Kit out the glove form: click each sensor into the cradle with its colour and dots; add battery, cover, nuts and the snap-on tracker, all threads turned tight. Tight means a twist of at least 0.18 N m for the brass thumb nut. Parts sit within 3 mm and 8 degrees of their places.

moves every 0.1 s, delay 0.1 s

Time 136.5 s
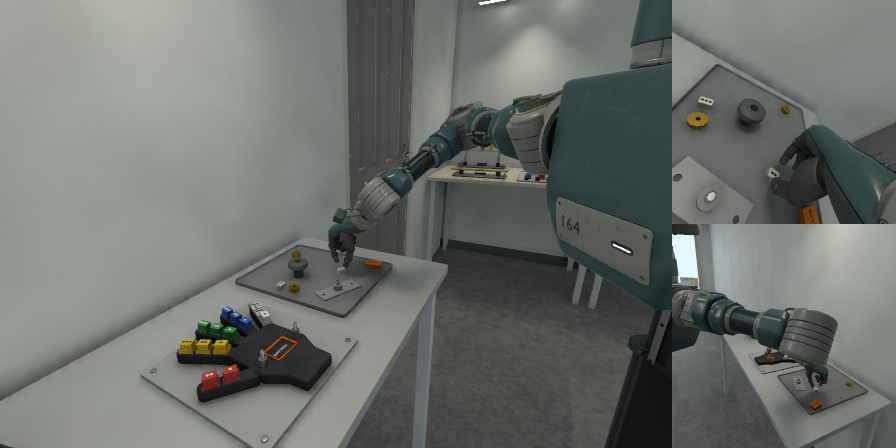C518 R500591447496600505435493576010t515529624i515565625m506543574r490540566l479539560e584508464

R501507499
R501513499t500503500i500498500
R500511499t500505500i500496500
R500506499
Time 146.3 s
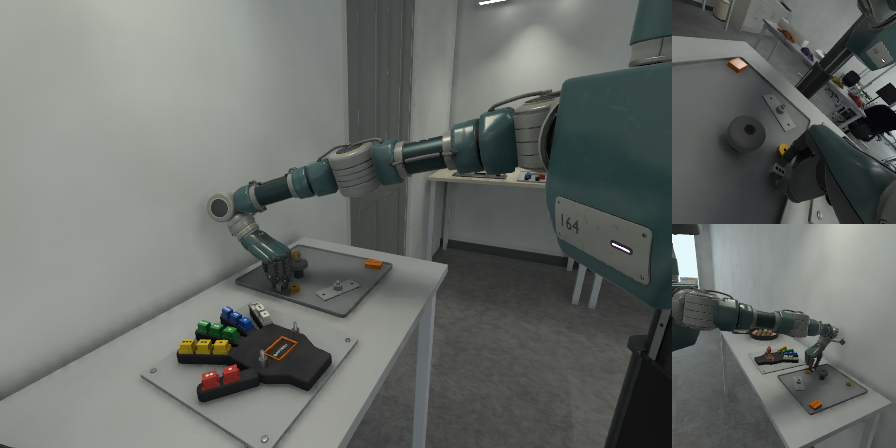C518 R462595428507600498592493460003t515534625i515560626m506543574r490540566l479539559e510526421

Rt501510497i502490496m500500497r500500497l500500497
Rt502512496
Rm500500497r500500497
Rt501511497i501491497m500500497r500500497l501501498
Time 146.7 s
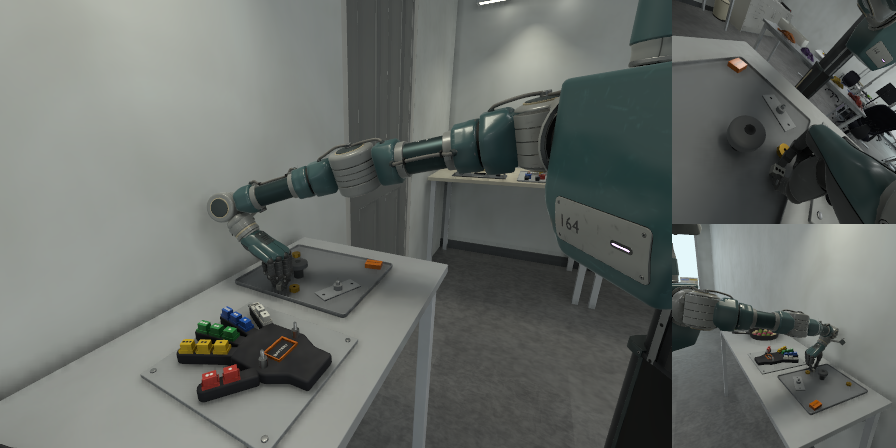C518 R462595428507600498592493460002t515534624i516558625m506544571r490540563l479539557e510526421

Rt501510497i501490497m500500497l501501498
Rm500500497r500500497l501501498
R503498499m500500497r500500497l500500498
R503493498500501500500
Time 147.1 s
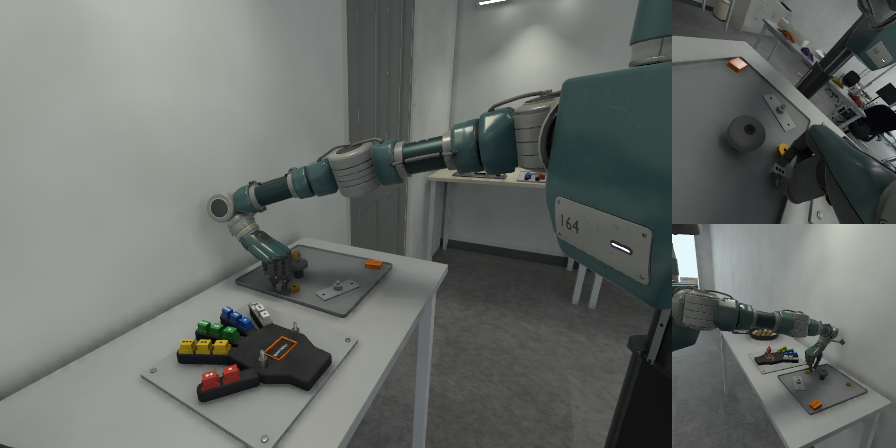C518 R462595428507600498592493460002t515534624i516558626m506544568r490540560l479540555e510526421

R503487498500502500500m500500497r500501497l500500498
R502484498500506500500
R502485497500512500500
R501485494500520500500m500501498r499501499l500501499
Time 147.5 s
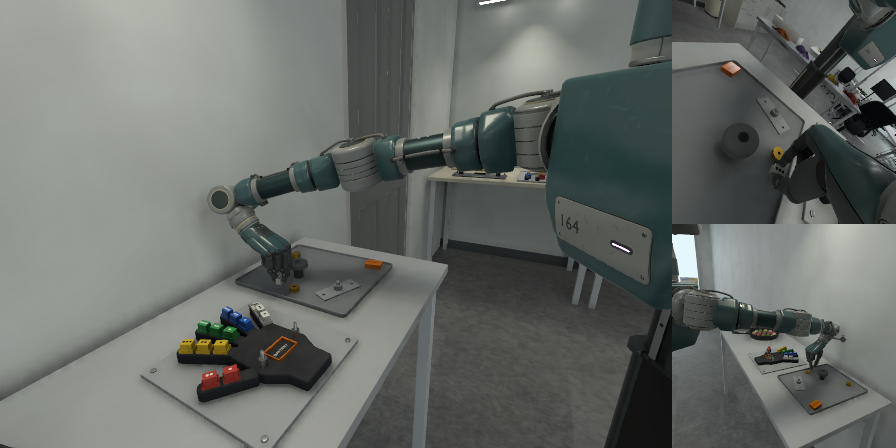C518 R462591428507600498589492454002t515534624i516558626m507544565r491541557l479540552e511523424

R501484492500527500500
R500484488499532500500e519493524
R499485485499536501500m500500499r500501499l500501499
R497487481500538501500
